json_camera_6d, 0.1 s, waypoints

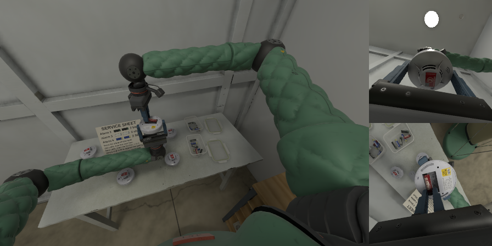R -167 -25 547, 0 74 67, -6 67 -74, 13. L -148 10 552, 0 -73 -68, 96 -20 22, 99. Base. Head -17 42. Camera 760, 0 -74 -68
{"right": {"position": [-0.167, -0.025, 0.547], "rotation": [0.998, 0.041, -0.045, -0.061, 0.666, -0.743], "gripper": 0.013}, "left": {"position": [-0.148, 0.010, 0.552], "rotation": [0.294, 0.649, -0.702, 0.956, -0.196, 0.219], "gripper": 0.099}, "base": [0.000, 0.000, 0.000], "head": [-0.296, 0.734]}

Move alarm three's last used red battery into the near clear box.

{"right": {"position": [-0.159, -0.044, 0.536], "rotation": [0.998, 0.052, -0.035, -0.061, 0.669, -0.740], "gripper": 0.000}, "left": {"position": [-0.148, 0.011, 0.551], "rotation": [0.293, 0.647, -0.704, 0.956, -0.195, 0.219], "gripper": 0.089}, "base": [0.000, 0.000, 0.000], "head": [-0.294, 0.733]}
